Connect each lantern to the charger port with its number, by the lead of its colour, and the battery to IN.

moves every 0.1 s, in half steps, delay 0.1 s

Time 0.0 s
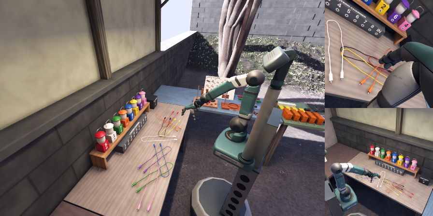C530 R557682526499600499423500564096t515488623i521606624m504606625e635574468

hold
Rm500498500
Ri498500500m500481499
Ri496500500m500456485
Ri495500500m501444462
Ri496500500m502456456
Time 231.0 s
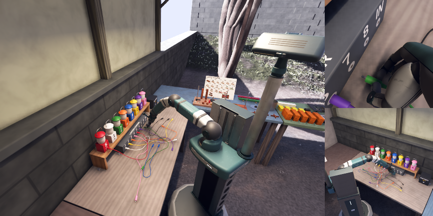C530 R460742563449582475527543586002t518534607i518556608m506545563e522629498

R486492512502502501500
R482492514
R483492513500502503500
R486496509
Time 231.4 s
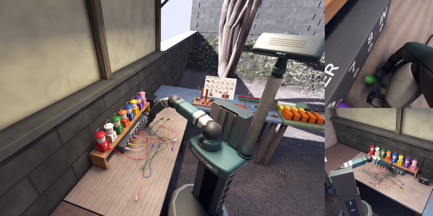C530 R457741566448582476528543586002t518534607i518556608m506545563e521631498

R488498503
R489500502
R489498505
Rt501508496i502493495
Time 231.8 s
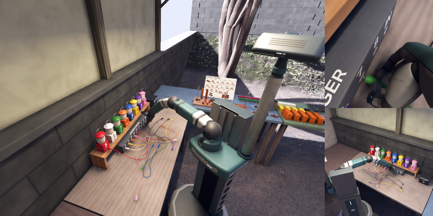C530 R454740567447581476527543586002t517534607i518557608m506545563e521634498

Rt501509495i502491494
Rt501507496i501494496
Rt500504498i500497499
Rt499500502i499500503m500499512
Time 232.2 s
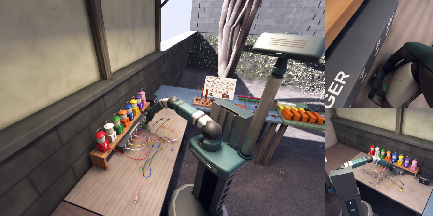C530 R454740567447581476527543586000t518539604i520551605m506545563e521634498

Rt499492503i498511503m500499509
R503500500504498501500t498484502i497520502
R507500497508494503500t499485502m500500502
R512500497516488505500t500489501m500500502
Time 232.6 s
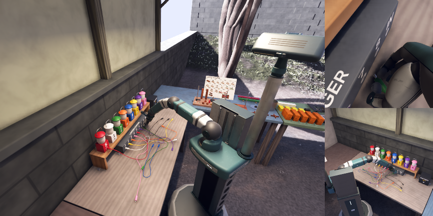C530 R455741567447582477525541588013t517527607i517567608m506543572e521633498

R516502495525484506500t500496500m500500503
R522502494534480507500
R525502493539478508500
R526502492538480505500
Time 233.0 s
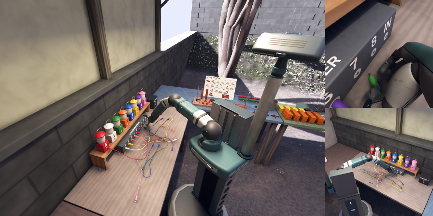C530 R459741566445583488510521597019t517523607i517571607m506543574e523627498

R523500492536482504500
R516500495528488503500
R510500497516494502500
hold
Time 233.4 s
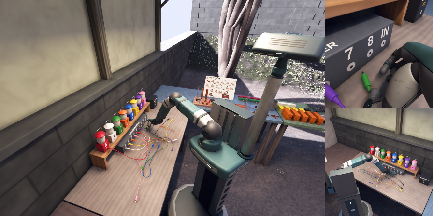C530 R463741566444583499500501600019t517523607i517571607m506543575e524625499

hold
R498500499500500500500
hold
R498502499
R494506501
R487510501500498500500
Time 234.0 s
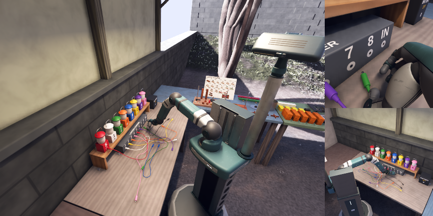C530 R462741566444583500500500600019t517523607i517571607m506543575e523626499

R480520500
R477526501500498500500
R484526501500498500500
R492522501
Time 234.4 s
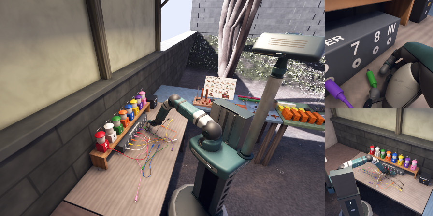C530 R458746566444583499498500600019t517523607i517571607m506543575e522632499

R497514500
R498508499
R500508500t500499500
R502508504
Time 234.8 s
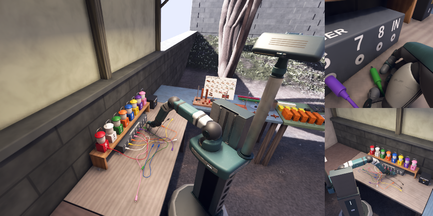C530 R458748566444583499498500600019t517523606i517571607m506543575e521634499

R505506511
R505506516500502500500i500501501
R508506520t498500501
R508506520500504500500
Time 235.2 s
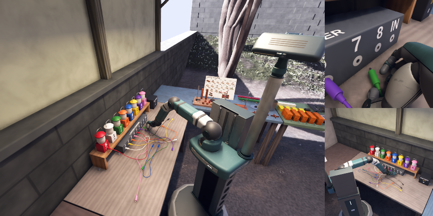C530 R458748568444583499499500600020t518522606i517570607m506543575e522635499

R508506520i499502502
R507506517
R508506513500502500500t497501500
R506508509i499503501
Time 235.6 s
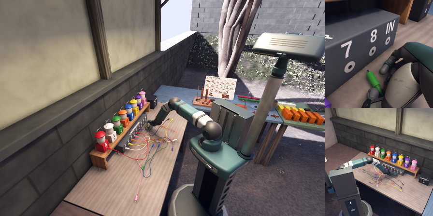C530 R459748572444583500500500600020t518522607i517570608m506543575e523636500

Rt497501500
hold
hold
R498504499499502504500t498503500i500498500
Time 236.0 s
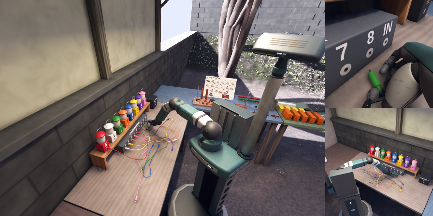C530 R460748573444583501501500600020t518522607i517571608m506543575e523636501

R495502496500506510500t499509498i501492498m500500497
R494502495501506513500t501514496i502487495
R494504495500506510500t502514495i503487494m500500497
R497504498500504507500t501509497i501492497m500500497
